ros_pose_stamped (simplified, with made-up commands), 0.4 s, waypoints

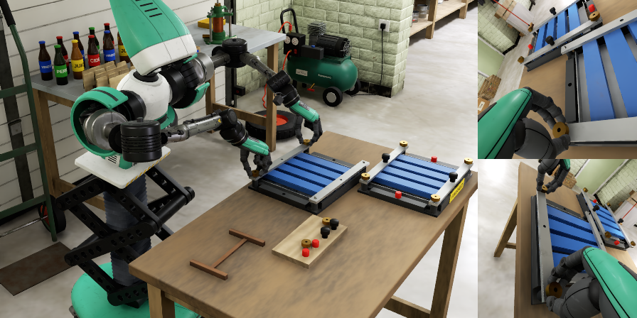R 439 40 60, 0 1 -100, 67 74 1, 15, tips 13 31 124, 25 60 125, 4 61 126, -10 43 56, -22 42 51. L 500 317 60, -1 0 -100, -98 -22 1, 15, tips 18 -33 124, 23 -63 125, 5 -63 125, -10 -43 56, -22 -42 51. Base. Camera 1131 -1456 940, -40 80 -45, 90 44 0
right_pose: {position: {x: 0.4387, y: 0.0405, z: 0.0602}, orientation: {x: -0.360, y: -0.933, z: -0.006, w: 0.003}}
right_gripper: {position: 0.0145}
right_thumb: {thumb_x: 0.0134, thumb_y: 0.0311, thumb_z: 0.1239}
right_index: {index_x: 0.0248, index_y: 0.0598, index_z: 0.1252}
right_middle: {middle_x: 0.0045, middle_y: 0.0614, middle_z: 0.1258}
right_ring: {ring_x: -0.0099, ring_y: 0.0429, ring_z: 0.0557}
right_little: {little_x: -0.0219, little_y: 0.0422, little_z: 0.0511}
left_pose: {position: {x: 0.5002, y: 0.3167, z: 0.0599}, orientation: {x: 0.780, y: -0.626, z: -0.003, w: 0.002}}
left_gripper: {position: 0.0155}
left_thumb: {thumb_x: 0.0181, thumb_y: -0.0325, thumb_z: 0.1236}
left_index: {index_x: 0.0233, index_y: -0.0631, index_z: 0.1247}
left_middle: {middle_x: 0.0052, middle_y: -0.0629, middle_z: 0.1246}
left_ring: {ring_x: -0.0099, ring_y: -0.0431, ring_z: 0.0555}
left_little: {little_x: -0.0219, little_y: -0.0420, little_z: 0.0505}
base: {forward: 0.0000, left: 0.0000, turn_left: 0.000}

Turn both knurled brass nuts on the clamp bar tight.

right_pose: {position: {x: 0.4403, y: 0.0401, z: 0.0584}, orientation: {x: -0.481, y: -0.877, z: -0.005, w: 0.002}}
right_gripper: {position: 0.0004}
right_thumb: {thumb_x: 0.0209, thumb_y: 0.0627, thumb_z: 0.1103}
right_index: {index_x: 0.0213, index_y: 0.0461, index_z: 0.1200}
right_middle: {middle_x: 0.0050, middle_y: 0.0439, middle_z: 0.1177}
right_ring: {ring_x: -0.0100, ring_y: 0.0424, ring_z: 0.0559}
right_little: {little_x: -0.0212, little_y: 0.0412, little_z: 0.0511}
left_pose: {position: {x: 0.5020, y: 0.3176, z: 0.0579}, orientation: {x: 0.686, y: -0.727, z: -0.004, w: 0.001}}
left_gripper: {position: 0.0012}
left_thumb: {thumb_x: 0.0130, thumb_y: -0.0605, thumb_z: 0.1107}
left_index: {index_x: 0.0214, index_y: -0.0495, index_z: 0.1194}
left_middle: {middle_x: 0.0057, middle_y: -0.0485, middle_z: 0.1178}
left_ring: {ring_x: -0.0101, ring_y: -0.0429, ring_z: 0.0556}
left_little: {little_x: -0.0215, little_y: -0.0420, little_z: 0.0506}
base: {forward: -0.0002, left: 0.0001, turn_left: 0.000}
